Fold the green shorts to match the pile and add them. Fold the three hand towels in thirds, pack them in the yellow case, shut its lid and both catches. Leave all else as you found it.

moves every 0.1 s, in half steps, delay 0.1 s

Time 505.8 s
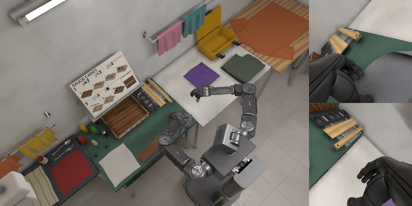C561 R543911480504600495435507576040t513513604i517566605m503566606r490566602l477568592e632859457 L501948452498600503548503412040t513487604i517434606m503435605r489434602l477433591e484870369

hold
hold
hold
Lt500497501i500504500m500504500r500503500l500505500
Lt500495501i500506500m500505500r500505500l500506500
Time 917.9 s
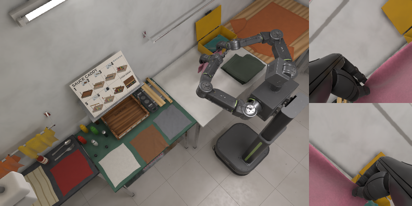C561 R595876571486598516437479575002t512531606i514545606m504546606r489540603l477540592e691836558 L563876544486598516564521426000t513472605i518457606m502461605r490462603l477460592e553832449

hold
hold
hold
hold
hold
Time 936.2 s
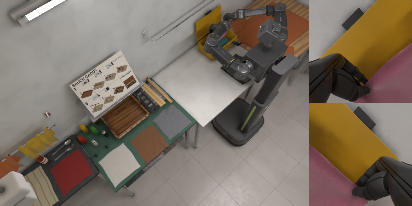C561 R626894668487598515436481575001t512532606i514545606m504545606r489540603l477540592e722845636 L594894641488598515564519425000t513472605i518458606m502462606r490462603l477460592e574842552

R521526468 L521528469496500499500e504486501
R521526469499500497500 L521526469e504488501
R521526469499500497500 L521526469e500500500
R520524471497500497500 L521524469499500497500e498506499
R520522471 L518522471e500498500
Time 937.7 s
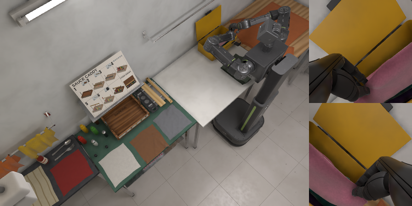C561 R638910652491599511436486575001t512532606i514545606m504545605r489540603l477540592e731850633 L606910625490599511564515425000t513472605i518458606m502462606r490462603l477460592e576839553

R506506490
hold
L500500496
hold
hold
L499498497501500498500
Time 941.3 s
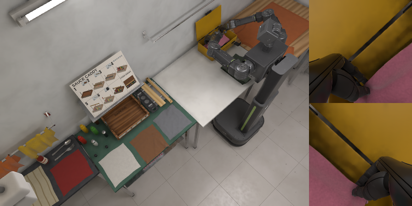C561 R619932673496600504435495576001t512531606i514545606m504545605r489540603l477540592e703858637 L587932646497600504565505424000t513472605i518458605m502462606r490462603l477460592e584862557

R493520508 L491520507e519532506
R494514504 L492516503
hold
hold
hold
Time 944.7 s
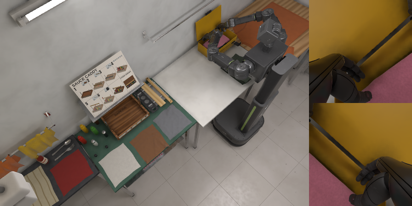C561 R618927675495600506436492576027t513520604i518559605m503559605r489560602l477561591e703857638 L585927648495600507565509424027t512480605i517441605m504441606r489441602l477439592e583869554

R526442467501500503500 L524442467501500503500
R531436461 L530436458
R532436457501500503500 L532434457501500503500
R531436459502500501500e545468496 L534436458502500501500e472458489
R531436459502500501500 L533436459502500501500e476438495
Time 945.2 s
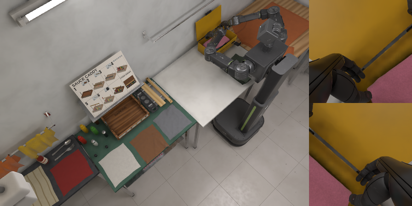C561 R623914667493599508436490576027t513520604i518559605m503559605r489560602l477561591e714851637 L592913640493599508565511425026t512480605i517441605m504441606r489441602l477439592e575863551

R533436459 L533438459e481420499
R534436458502500501500 L532436457500500500500e487410501
R534436458 L532436457500500500500
R527446464 L526446463e498418499
R516466476500498500500 L514466475e502444501
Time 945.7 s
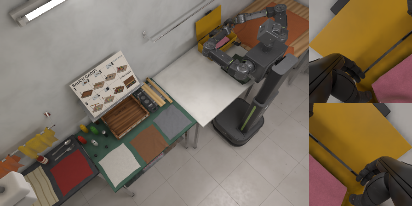C561 R630902660492599509436488576027t513520604i518559605m503559605r489560602l477561591e722846636 L598902633492599510564512425026t512480605i517441605m504441606r489441602l477439592e572849550

Le504464501
hold
L500498496500500500500
L501498496
hold
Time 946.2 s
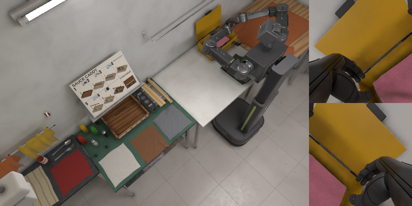C561 R631899659492599509435488575027t513520604i518559605m503559605r489560602l477561591e725845635 L599899632493599509565512425026t512480605i517441605m504441606r489441602l477439592e572842550

L501504496
L498526499498500499500e508504507
L495554502496500499500e513508511
L492574503495500496500
L491582505
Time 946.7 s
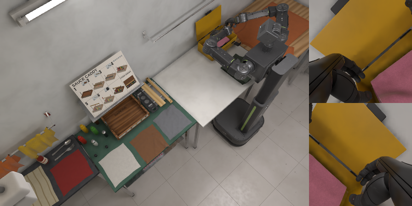C561 R631899659492599509435488575027t513520604i518559605m503559605r489560602l477561591e725845635 L599906632493599508565510424026t512480605i517441605m504441606r489441602l477439592e573843551

L492584503497500497500
L492584503497500497500
L492584503495500496500
L492582503495500496500
L496566500497500497500
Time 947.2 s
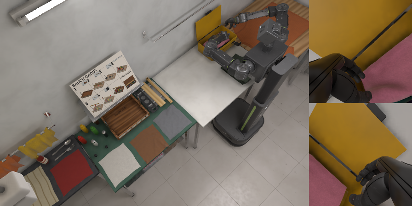C561 R631899659492599509435488575027t513520604i518559605m503559605r489560602l477561591e725845635 L597924634496600504565506424026t512480605i517441605m504441606r489441602l477439592e576855553

L499548497499500497500
L502534494499500497500
L502528494
L503524493
L504518491
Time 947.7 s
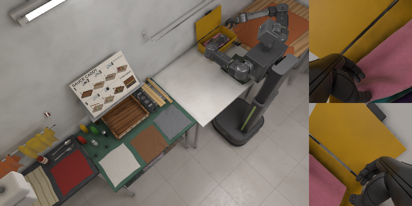C561 R631899659492599509435488575027t513520604i518559605m503559605r489560602l477561591e725845635 L597932633498600503565504424026t512480605i517441605m504441606r489441602l477439592e577860553

L504514491
L506512491
L506512491
L506510491
L506510491
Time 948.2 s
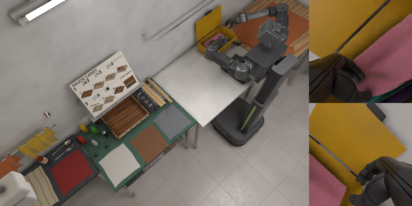C561 R631899659492599509435488575027t513520604i518559605m503559605r489560602l477561591e725845635 L598935632498600503565504424026t512480605i517441605m504441606r489441602l477439592e578862553

L506510491
L506512490
L506512491
L503508493
hold
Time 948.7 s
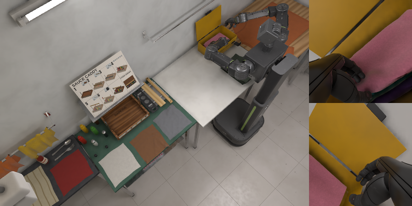C561 R631899659492599509435488575027t513520604i518559605m503559605r489560602l477561591e725845635 L599938631498600503565504424026t512480605i517441605m504441606r489441602l477439592e578863553

hold
hold
L502486494
L503472493502500501500
L503462493
L503456493503500503500e490470498
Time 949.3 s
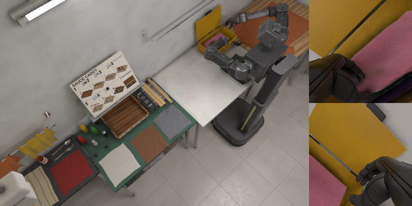C561 R631899659492599509435488575027t513520604i518559605m503559605r489560602l477561591e725845635 L600935630497600504565505424026t512480605i517441605m504441606r489441602l477439592e577862552

L501442487503500503500e487460499
L499426480507500505500
L496414477506500507500
L497410475508500507500
L497408475508500507500e479438487
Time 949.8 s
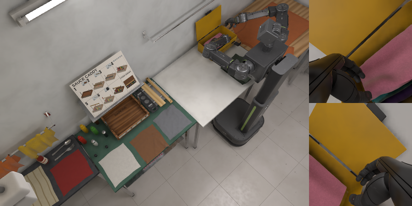C561 R631899659492599509435488575027t513520604i518559605m503559605r489560602l477561591e725845635 L600922628494600507565509424026t512480605i517441605m504441606r489441602l477439592e573855551

L497410475509500506500e485418488
L497410475506500507500e494398489
L497414475506500507500e500404489
L497438481e503434493
L498466488
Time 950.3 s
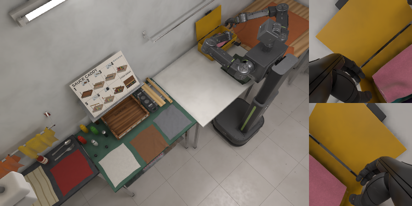C561 R631899659492599509435488575027t513520604i518559605m503559605r489560602l477561591e725845635 L599904623489599513564517425026t512480605i517441605m504441606r489441602l477439592e570838548

hold
hold
hold
hold
R491478496507500505500 L481494484504500501500
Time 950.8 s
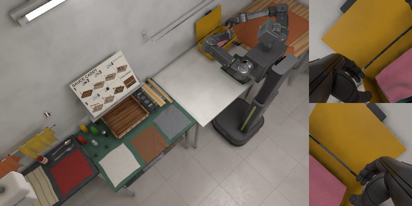C561 R631899659492599509435488575027t513520604i518559605m503559605r489560602l477561591e725845635 L599902623489599513564517425026t512480605i517441605m504441606r489441602l477439592e570834547

R479458498515500512500 L458492470505500504500
R468444498519500516500 L441492459507500505500e468472457
R465440497521500517500 L436492455505500504500e472464457
R467438497521500517500 L436492455505500504500e470468451
R468440498520500519500 L437492458505500504500e465482447
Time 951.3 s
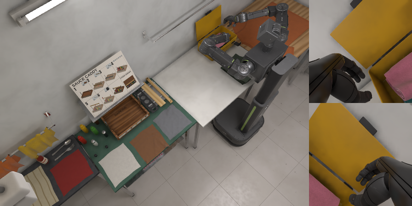C561 R626890659484597519437475573027t513520604i518559605m503559605r489560602l477561591e724844635 L589900617486598517563521426026t512480605i517441605m504441606r489441602l477439592e566831541

R468440500520500519500 L435492457505500504500e464492445
R465440501520500519500 L437492458505500504500
R454444501521500517500 L443494458505498504500
R443448503521500517500 L452496459505498504500
R435450506521500517500 L457498461505500504500e472516452
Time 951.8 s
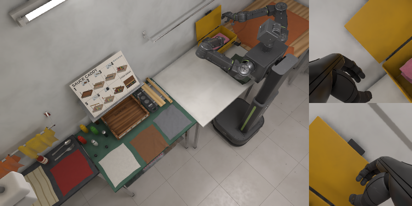C561 R618878660472590533441457568027t513520604i518559605m503559605r489560602l477561591e721843636 L577899609483597520563526427026t512480605i517441605m504441606r489441602l477439592e558828529

R432452509519500516500 L458500464503500503500e475510454
R430452509519500516500 L461500463503500503500e476510452
R431452507520500519500 L461500463503500503500e480506453
R431452507520500519500 L463498464503500503500e482506454
R435454506519500516500 L464500466503500503500e485504457
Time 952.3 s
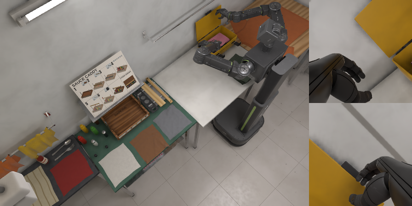C561 R601867663461580546448439560027t513520604i518559605m503559605r489560602l477561591e707842638 L567899601481595523562530427026t512480605i517441605m504441606r489441602l477439592e552830517

R454466503515500512500 L474500474
hold
hold
hold
hold
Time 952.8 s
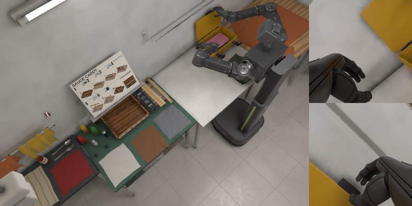C561 R595863664457574551451433556027t513520604i518559605m503559605r489560602l477561591e702842638 L564899598480595524562531428026t512480605i517441605m504441606r489441602l477439592e551830513

hold
hold
R502500501 L502500501
hold
hold
R503498499
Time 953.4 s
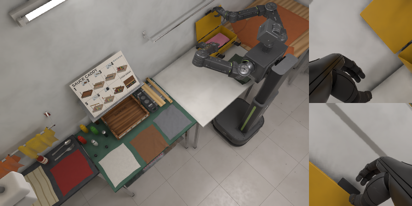C561 R595863664456574551452433556027t513520604i518559605m503559605r489560602l477561591e702842638 L564899598480595524562531428026t512480605i517441605m504441606r489441602l477439592e551830513

hold
hold
R493502508
R482508519e477500499
R474512528e470500499 L501498498
R472512532
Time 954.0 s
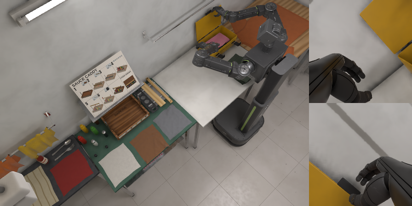C561 R594864666457574551451433556027t513520604i518559605m503559605r489560602l477561591e700842638 L564899598480595524562531428026t512480605i517441605m504441606r489441602l477439592e551830513

R472510532
R475510531
R480508522
R487508516
R492508510
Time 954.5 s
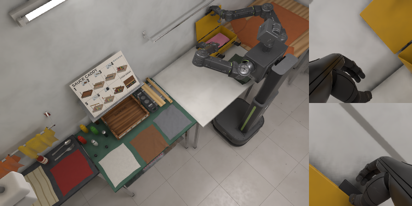C561 R588866673457575551451433556027t513520604i518559605m503559605r489560602l477561591e695844638 L564899598480595524562531428026t512480605i517441605m504441606r489441602l477439592e551830513

R493506508
R493506508
R493506508
hold
hold
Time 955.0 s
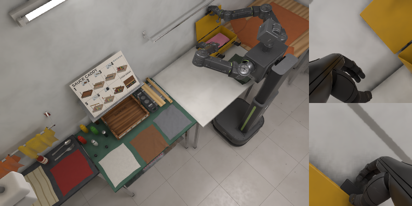C561 R586868675457574551451433556027t513520604i518559605m503559605r489560602l477561591e693845637 L564899598480595524562531428026t512480605i517441605m504441606r489441602l477439592e551830513

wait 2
R503500499
R501504498
R500506500
R501508498
R501508498
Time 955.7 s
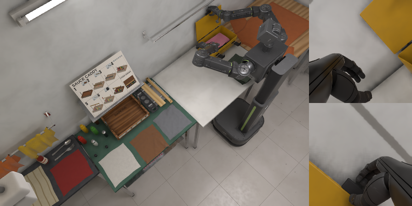C561 R586869675456574551452433556027t513520604i518559605m503559605r489560602l477561591e692845637 L564899598480595524562531428026t512480605i517441605m504441606r489441602l477439592e551830513

R501508498
R503506497
R507502494
R508502490
R509502488
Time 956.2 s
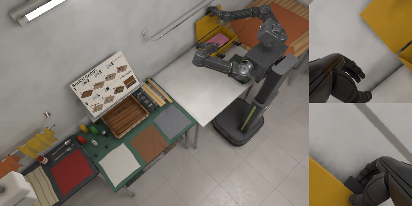C561 R586870675456574551452433556028t513520604i518560605m503560606r489560602l477561591e693846637 L564899598480595524562531428026t512480605i517441605m504441606r489441602l477439592e551830513

R509502488
R508502490m500497499
R507502492i500497500
Ri500496500m500496499
hold
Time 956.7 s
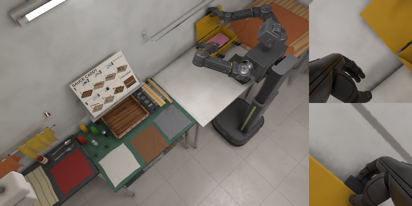C561 R587870673456574551452433556029t513520604i518561606m503561606r489560602l477561591e694847638 L564899598480595524562531428026t512480605i517441605m504441606r489441602l477439592e551830513

Ri500495499m500495499
hold
Ri500494499m500494499
R503502497
R507502494
R511502489e506494500
R511502487i500495499m500495498
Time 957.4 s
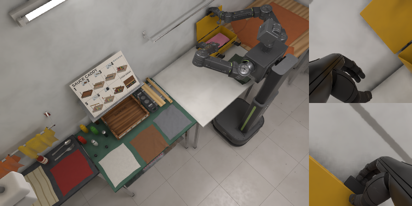C561 R588870672456574551452433556028t513520604i518560605m503560606r489560602l477561591e695846638 L564899598480595524562531428026t512480605i517441605m504441606r489441602l477439592e551830513

R511502487
R511502487i500495499m500495499
R512502485
R514504486
R515504484m501496499
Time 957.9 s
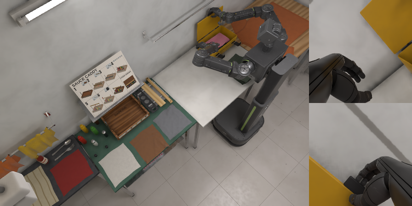C561 R590869670456574551452433556026t513520604i518558605m503558605r489560602l477561591e697845638 L564899598480595524562531428026t512480605i517441605m504441606r489441602l477439592e551830513

R515504484
R516504483
R516504483i499496500
R516504483
R515506484
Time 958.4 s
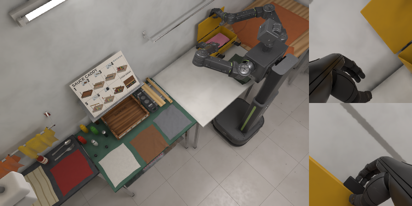C561 R593869666456574551452433556026t513520604i517558606m504558605r489560602l477561591e700846638 L564899598480595524562531428026t512480605i517441605m504441606r489441602l477439592e551830513

R513506484i500497499m500497499
R515506484
R515506484m500497500
R515506484e509496499
R513508484i500498500m499498500
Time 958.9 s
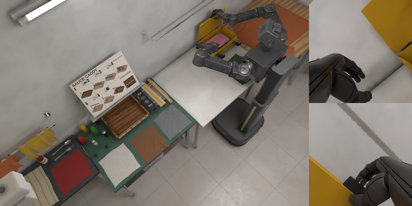C561 R596869663456574551452433556026t513520604i518558605m504558605r489560602l477561591e702846638 L564899598480595524562531428026t512480605i517441605m504441606r489441602l477439592e551830513

R515508484
R515508484
R515508484
R515508484
R515508484i500498499
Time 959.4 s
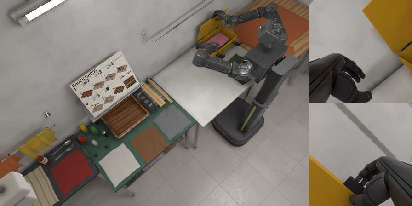C561 R599870660456574551452432556027t513520604i518558605m503559605r489560602l477561591e704846638 L564899598480595524562531428026t512480605i517441605m504441606r489441602l477439592e551830513

R511508487
Rm501498500
hold
R503506499
Ri500499500
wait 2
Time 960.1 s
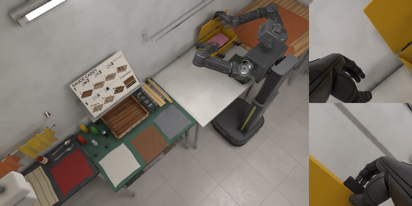C561 R600870658456574551452433556027t513520604i518559605m504559605r489560602l477561591e705846638 L564899598480595524562531428026t512480605i517441605m504441606r489441602l477439592e551830513

R499502502
R499500504i500499500
R499498504
R496496505m500499500
R495496507i500500501
R494496509m499500500
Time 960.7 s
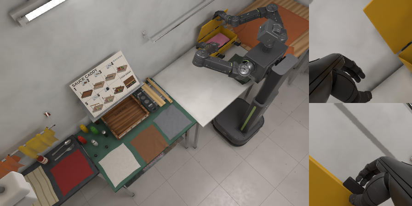C561 R600870659456574551452433556026t513520604i518558605m504557605r489560602l477561591e705846638 L564899598480595524562531428026t512480605i517441605m504441606r489441602l477439592e551830513

R493496508m499501500
R493496508
R493496508i500501499m500502500
R493498508
R495502507
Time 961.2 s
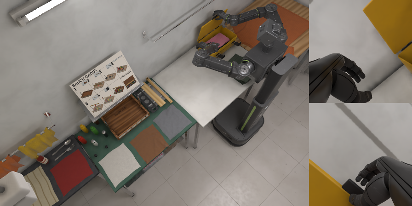C561 R598869661457574551451433556027t513520604i518558605m503559605r489560602l477561591e703846638 L564899598480595524562531428026t512480605i517441605m504441606r489441602l477439592e551830513

R497508503
R500512500
R500514500e494502500
R501516498
R501514498
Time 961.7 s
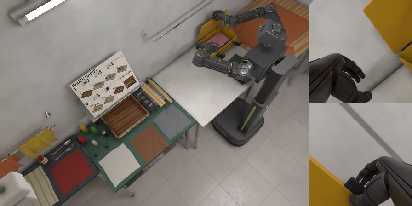C561 R597872662456574551452433556027t513520604i518559605m503559605r489560602l477561591e703846638 L564899598480595524562531428026t512480605i517441605m504441606r489441602l477439592e551830513

R501510498
hold
hold
hold
R512504485
R524512471
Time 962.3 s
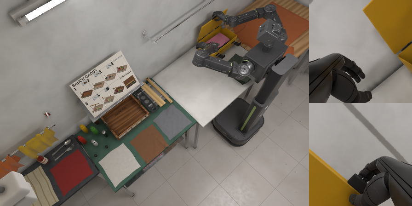C561 R597873662456574551452433556027t513520604i518559605m503559605r489560602l477561591e703847638 L564899598480595524562531428026t512480605i517441605m504441606r489441602l477439592e551830513

R533516461
R536516458l500499500
R536518458
R536520458e518504498
R534522458e518508498
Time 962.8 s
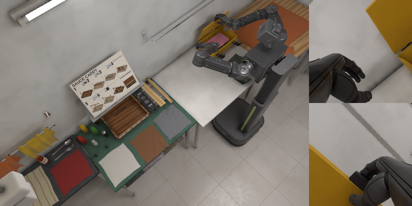C561 R603876655456574551452433556027t513520604i518559605m503559605r489560602l477561591e707849638 L564899598480595524562531428026t512480605i517441605m504441606r489441602l477439592e551830513

R533524459e518510498
R533526461e516514498
R533528461
R532530463
R530532462
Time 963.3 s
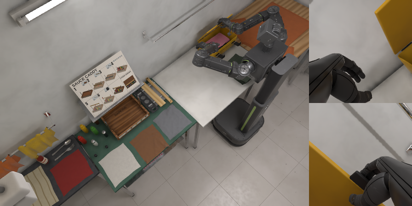C561 R610882647456574551452433556027t513520604i518559605m503559605r489560602l477561591e712852637 L564899598480595524562531428026t512480605i517441605m504441606r489441602l477439592e551830513

R529534464
R527536465
R528538468
R526540467
R525542469e511548489
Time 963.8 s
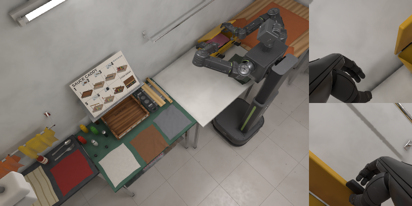C561 R616890640456574551452433556027t513519604i518559605m503559605r489560602l477561591e714857637 L564899598480595524562531428026t512480605i517441605m504441606r489441602l477439592e551830513

R523542470e519566484
R524544473e525572480
R523544475e524568477
R520546476e520558478
R520548478e519550480
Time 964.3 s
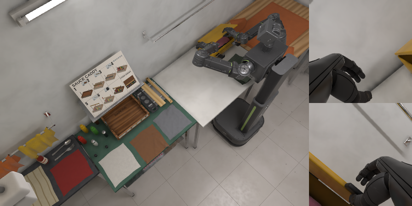C561 R621899634456574551452433556028t513519605i518559605m503559605r489560602l477561591e719870633 L564899598480595524562531428026t512480605i517441605m504441606r489441602l477439592e551830513

R517550479e514546480
R516552481e515546478
R514552482e514548475
R513552484t500501500e515546474
R512552485e516546472
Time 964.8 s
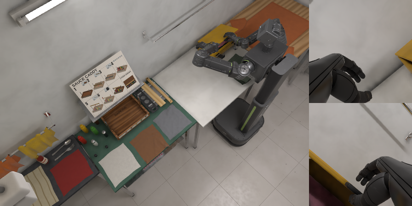C561 R624908631456574551452433556027t513519605i518559605m503559605r489560602l477561591e721878629 L564899598480595524562531428026t512480605i517441605m504441606r489441602l477439592e551830513

R509550488e513542473
R506536490e508530480
R504518495e504516489
hold
hold
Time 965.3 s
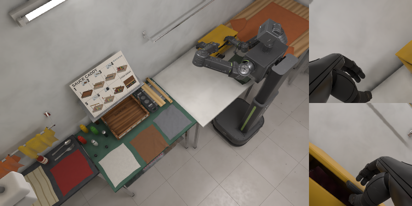C561 R625918629456574551452433556027t513520605i518559605m503559605r489560602l477561591e724886624 L564899598480595524562531428026t512480605i517441605m504441606r489441602l477439592e551830513

hold
R501506496
R503512497e504512491
R504518495e505518487
R504520495e506520485
R504520495e506520485
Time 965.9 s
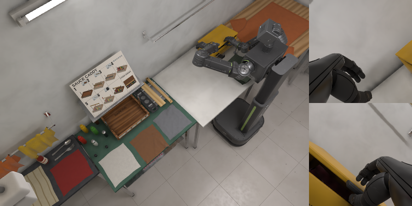C561 R626920629457574551452433556027t513520605i518559605m503559605r489560602l477561591e725888623 L564899598480595524562531428026t512480605i517441605m504441606r489441602l477439592e551830513

R504520495e506518485
R504516495e507518483
R501512496e503516486
R501510496e503516486
R501508496e503514486
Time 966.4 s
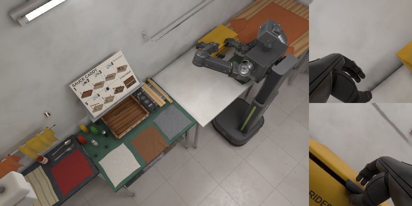C561 R626924628456574551452433556027t513520605i518559605m503559605r489560602l477561591e726892620 L564899598480595524562531428026t512480605i517441605m504441606r489441602l477439592e551830513

R501508496e505514487
R501508498e503512486
R501510498e502510490
R503510499
R503508497
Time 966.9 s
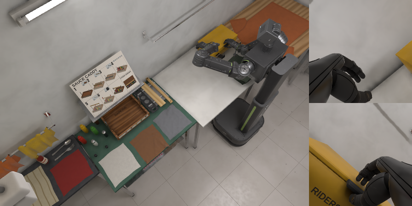C561 R626926628456574551451433556027t513520605i518559605m503559605r489560602l477561591e727894617 L564899598480595524562531428026t512480605i517441605m504441606r489441602l477439592e551830513

R501508496
R501508498m500498500
hold
Ri500498500m501497500
Rm501496501
